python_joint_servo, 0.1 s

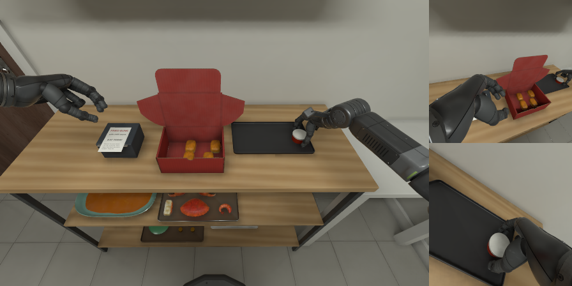R joints 57 48 -56 75 60 -53 24, 608 -328 26, 0 13 -99, 100 2 0, 70, tips 15 4 125, 24 89 126, 6 89 125, -10 40 66, -22 39 59. L joints 47 77 -26 114 98 -60 45, 443 275 273, 0 -64 -77, -100 0 0, 26, tips 15 -26 124, 23 -67 125, 6 -67 125, -10 -40 66, -21 -39 59. Torso joints 314. Base. Head 0 46. Camera 85 0 555, 68 0 -74, 0 -100 0
right.servo_j([0.994, 0.844, -0.978, 1.311, 1.051, -0.932, 0.415])
right.gripper.move(0.070)
right.move_thumb(0.015, 0.004, 0.125)
right.move_index(0.024, 0.089, 0.126)
right.move_middle(0.006, 0.089, 0.125)
right.move_ring(-0.010, 0.040, 0.066)
right.move_little(-0.022, 0.039, 0.059)
left.servo_j([0.822, 1.349, -0.456, 1.991, 1.706, -1.054, 0.786])
left.gripper.move(0.026)
left.move_thumb(0.015, -0.026, 0.124)
left.move_index(0.023, -0.067, 0.125)
left.move_middle(0.006, -0.067, 0.125)
left.move_ring(-0.010, -0.040, 0.066)
left.move_little(-0.021, -0.039, 0.059)
torso.move(0.314)
base.move(0.000, 0.000, 0.000)
head.move(0.000, 0.802)

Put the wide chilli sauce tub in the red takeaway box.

right.servo_j([0.993, 0.845, -0.978, 1.312, 1.049, -0.931, 0.416])
right.gripper.move(0.067)
right.move_thumb(0.015, 0.006, 0.125)
right.move_index(0.024, 0.086, 0.126)
right.move_middle(0.006, 0.087, 0.125)
left.move_middle(0.006, -0.068, 0.125)
head.move(-0.003, 0.801)
